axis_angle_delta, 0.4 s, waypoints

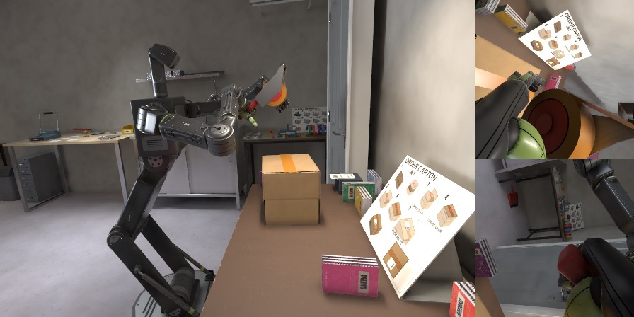R 436 37 374, 61 22 -76, -18 97 13, 61, tips 15 -36 106, 20 41 64, 5 39 65, -10 33 62, -20 27 60. L 532 20 516, -24 -96 14, -64 26 72, 96, tips 15 37 106, 21 -130 107, 4 -130 108, -13 -131 104, -31 -125 83. Base. Camera 425 -1283 528, -6 97 -23, 100 4 -7

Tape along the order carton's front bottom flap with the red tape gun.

right position: 0.0 0.0 0.3; rotation: -0.37 -0.93 0.00 0.6; gripper: 6.4; thumb: 0.0 0.0 0.0; index: 0.0 0.3 -0.4; middle: 0.0 0.4 -0.4; ring: -0.2 0.3 -0.6; little: 0.2 0.0 -0.1
left position: 0.0 0.0 0.0; thumb: 0.0 0.0 0.0; index: 0.0 0.0 0.0; middle: 0.0 0.0 -0.1; ring: 0.0 -0.1 -0.1; little: 0.0 -0.1 0.0
base: 0.0 0.0 0.0
